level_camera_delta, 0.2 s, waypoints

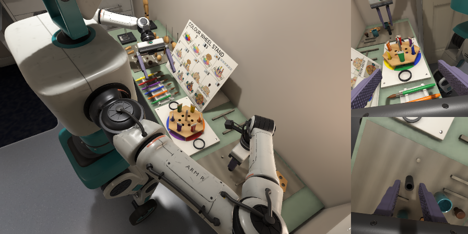R 253 707 284, 0 100 0, 73 0 68, 42. L -60 622 699, 34 47 -81, -92 0 -39, 128. Base. Camera 787, 2 82 58, 100 -2 0

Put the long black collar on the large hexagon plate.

R501513499500500500500 L500500500 B500500500
